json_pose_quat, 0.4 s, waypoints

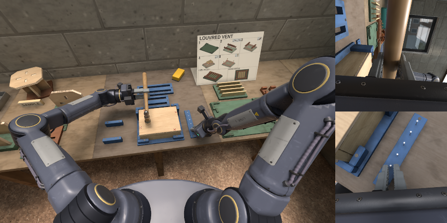R 435 -137 25, 39 36 -85, 68 -73 0, 9. L 576 105 146, 13 -99 0, 0 0 100, 28. Base. Head 0 53. Camera 48 1 700, 60 0 -80, 0 -100 0
{"right": {"position": [0.435, -0.137, 0.025], "rotation": [0.100, -0.895, -0.350, -0.257], "gripper": 0.009}, "left": {"position": [0.576, 0.105, 0.146], "rotation": [0.704, 0.707, 0.044, 0.048], "gripper": 0.028}, "base": [0.000, 0.000, 0.000], "head": [-0.001, 0.930]}

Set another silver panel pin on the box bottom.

{"right": {"gripper": 0.006}, "left": {"rotation": [0.705, 0.706, 0.049, 0.043], "gripper": 0.000}}
